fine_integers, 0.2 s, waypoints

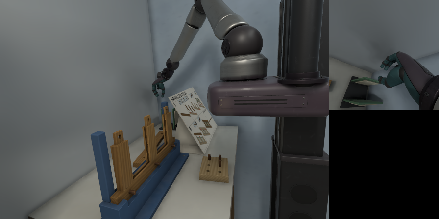R 549 -414 234, 8 -26 -96, 96 -23 15, 26, tips 15 26 125, 24 67 126, 6 67 125, -10 40 66, -21 39 59. Base. Camera 65 633 377, 39 -90 -21, -92 -38 -9
54898,-41396,23446,22747,17608,-1400,2627,1513,2597,12454,2380,6711,12551,617,6736,12512,-1005,4035,6628,-2094,3901,5942,0,0,0

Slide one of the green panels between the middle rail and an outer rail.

54192,-45861,20884,20789,19422,-3186,2650,1527,2584,12457,2336,6698,12576,615,6781,12561,-1021,4071,6556,-2060,3901,5918,4,-3,-1
